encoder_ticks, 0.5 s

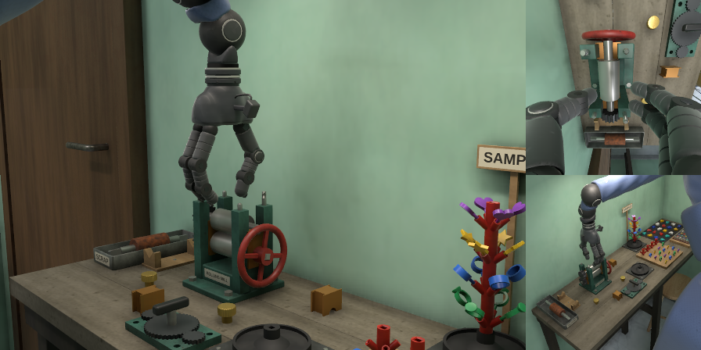R joints 130 19 -113 107 -68 33 -8, 690 12 998, 1 3 -100, -100 -9 -1, 48, tips 0 -36 177, 15 35 179, -15 35 178. Torso joints 501. Camera 226 -844 1172, 53 83 -15, 84 -54 -1
3527,2266,760,3269,1273,2418,1958,48,0,-36,177,15,35,179,-15,35,178,501

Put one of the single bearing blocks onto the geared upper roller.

3485,2316,825,3409,1259,2356,2561,37,0,-31,177,15,30,178,-15,30,178,501
